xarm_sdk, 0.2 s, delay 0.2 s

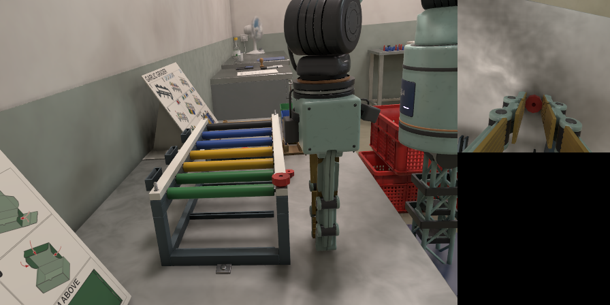R 523 748 28, 0 0 -100, -6 100 0, 27. Base. Camera 599 1302 372, 13 -94 -32, -99 -10 -9
arm.set_servo_cartesian([522.8, 747.8, 28.2, -179.9, 0.0, -176.3])
arm.set_gripper_position(132)
base.move(0.0, 0.0, 0.0)

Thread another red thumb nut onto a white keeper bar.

arm.set_servo_cartesian([522.8, 747.8, 45.6, -179.9, 0.1, -176.3])
arm.set_gripper_position(0)
